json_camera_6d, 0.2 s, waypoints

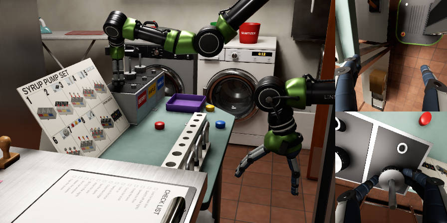R -196 -127 1443, 1 94 33, 14 33 -93, 50, tips 0 -34 144, 12 33 146, -12 35 146. L 259 179 939, -24 89 39, 94 32 -16, 126, tips 0 75 145, 12 -74 147, -12 -74 147. Base. Camera 1340, -1 -94 -34
{"right": {"position": [-0.196, -0.127, 1.443], "rotation": [0.990, -0.057, 0.128, 0.140, 0.329, -0.934], "gripper": 0.050, "thumb": [0.000, -0.034, 0.144], "index": [0.012, 0.033, 0.146], "middle": [-0.012, 0.035, 0.146]}, "left": {"position": [0.259, 0.179, 0.939], "rotation": [0.264, -0.329, 0.907, 0.935, 0.318, -0.157], "gripper": 0.126, "thumb": [0.000, 0.075, 0.145], "index": [0.012, -0.074, 0.147], "middle": [-0.012, -0.074, 0.147]}, "base": [0.000, 0.000, 0.000]}

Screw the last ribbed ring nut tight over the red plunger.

{"right": {"position": [-0.196, -0.128, 1.444], "rotation": [0.763, -0.228, 0.605, 0.647, 0.254, -0.719], "gripper": 0.051, "thumb": [0.000, -0.035, 0.145], "index": [0.012, 0.032, 0.146], "middle": [-0.012, 0.033, 0.146]}, "left": {"position": [0.258, 0.179, 0.939], "rotation": [0.264, -0.329, 0.907, 0.935, 0.317, -0.158], "gripper": 0.126, "thumb": [0.000, 0.075, 0.145], "index": [0.012, -0.074, 0.147], "middle": [-0.012, -0.074, 0.147]}, "base": [0.000, 0.000, 0.000]}
